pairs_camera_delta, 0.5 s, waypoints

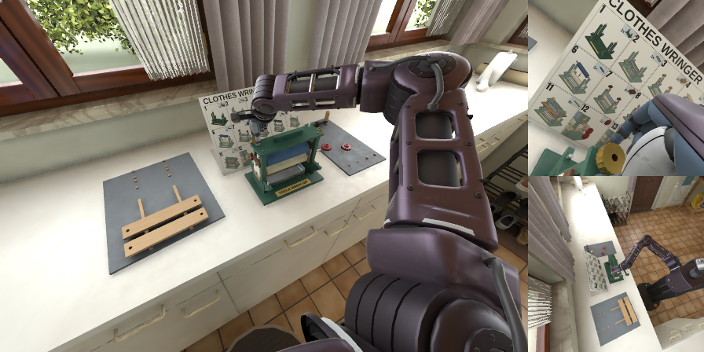R -27 -117 600, 1 70 72, -26 -69 67, 20, tips 12 17 104, 13 61 105, 5 36 62, -8 34 55, -18 33 50. Base. Head -28 46. Camera 559, 0 -69 -72

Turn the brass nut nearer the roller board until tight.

position x=+1 y=+0 z=-1 rotation rx=-0.1 ry=-38.5 rz=-39.6 grip=-8 thumb thumb_x=+0 thumb_y=+5 thumb_z=+0 index index_x=-1 index_y=-5 index_z=+0 middle middle_x=+0 middle_y=+0 middle_z=+0 ring ring_x=+0 ring_y=+0 ring_z=+0 little little_x=+0 little_y=+0 little_z=-1 | base forward=+0 left=+0 turn_left=+0.0
